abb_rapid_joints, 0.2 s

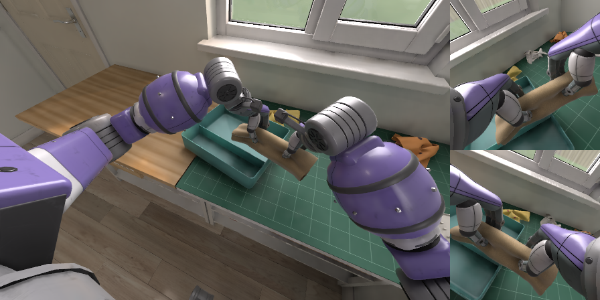R joints 71 15 -50 112 22 -101 68, 503 24 137, -5 22 -97, 99 -10 -7, 8, tips 16 37 122, 21 60 125, 4 59 125, -13 66 121. L joints 71 43 -44 112 53 -78 41, 520 119 137, -12 -19 -97, -97 24 7, 11, tips 16 -35 123, 22 -62 125, 4 -61 124, -13 -65 121. Torso joints 430. Base. Head 28 50. Camera 155 36 508, 57 30 -77, 47 -88 0
T_ROB_R: MoveAbsJ [71.0,14.8,-50.1,111.7,22.4,-100.8,68.0], vmax, fine, tool0;
T_ROB_R: g_MoveTo 8.0;
T_ROB_R: Set_thumb [16.2,36.6,122.3];
T_ROB_R: Set_index [20.6,60.1,125.5];
T_ROB_R: Set_middle [3.6,59.2,124.6];
T_ROB_R: Set_ring [-12.7,65.7,120.6];
T_ROB_L: MoveAbsJ [71.3,43.1,-43.7,112.0,52.6,-78.1,40.5], vmax, fine, tool0;
T_ROB_L: g_MoveTo 11.1;
T_ROB_L: Set_thumb [15.9,-34.9,123.1];
T_ROB_L: Set_index [21.6,-61.6,124.9];
T_ROB_L: Set_middle [3.6,-60.5,124.2];
T_ROB_L: Set_ring [-12.5,-65.0,120.7];
Set_torso [430.4];
Set_base [0.0,0.0,0.0];
Set_head [28.0,50.0];

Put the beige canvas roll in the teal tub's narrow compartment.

T_ROB_R: MoveAbsJ [71.0,14.7,-50.1,111.5,22.5,-100.7,68.0], vmax, fine, tool0;
T_ROB_R: g_MoveTo 0.0;
T_ROB_R: Set_thumb [16.9,46.6,119.2];
T_ROB_R: Set_index [20.6,51.0,122.8];
T_ROB_R: Set_middle [3.9,55.3,123.0];
T_ROB_R: Set_ring [-12.8,66.1,120.5];
T_ROB_L: MoveAbsJ [71.3,43.1,-43.6,111.8,52.8,-77.9,40.4], vmax, fine, tool0;
T_ROB_L: g_MoveTo 0.0;
T_ROB_L: Set_thumb [16.8,-47.1,119.1];
T_ROB_L: Set_index [21.0,-53.0,122.0];
T_ROB_L: Set_middle [3.8,-56.7,122.8];
T_ROB_L: Set_ring [-12.5,-65.2,120.6];
Set_base [-1.0,8.3,0.0];
Set_head [27.8,50.0];
